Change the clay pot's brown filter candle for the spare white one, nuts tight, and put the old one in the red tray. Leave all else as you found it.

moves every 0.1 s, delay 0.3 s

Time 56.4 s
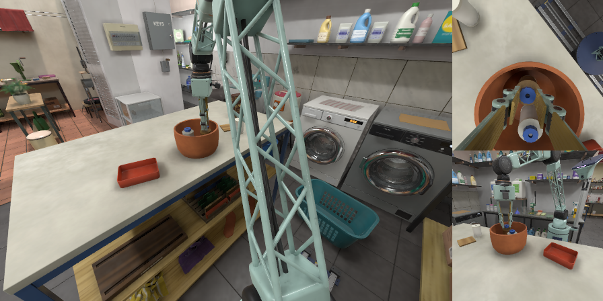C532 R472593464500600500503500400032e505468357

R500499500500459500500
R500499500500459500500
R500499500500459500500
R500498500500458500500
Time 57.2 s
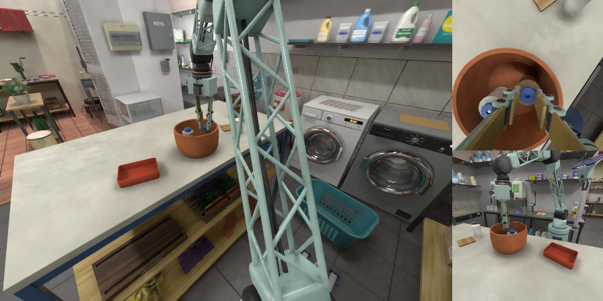C532 R473593464499600500595501469032e505468357

R500497500500491500500
hold
hold
R500499500
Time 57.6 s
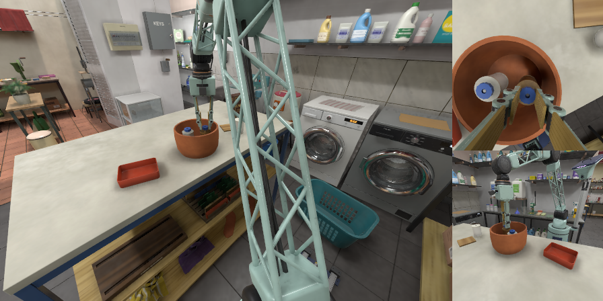C532 R473593464499600499599501512032e505468358

R500500500501500500514
hold
hold
hold
R500501500500503500500
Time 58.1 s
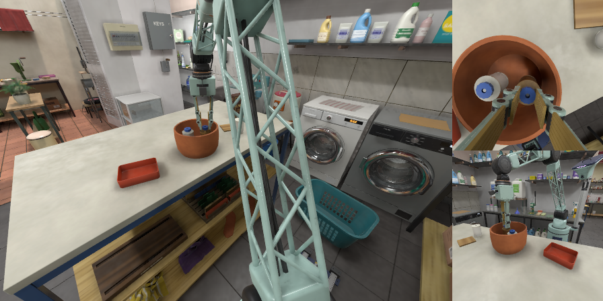C532 R473593464499600500599501513034e505468358

R500501500500517500500
R500500500499532500500
R500500500499540500500
R500500500500542500500
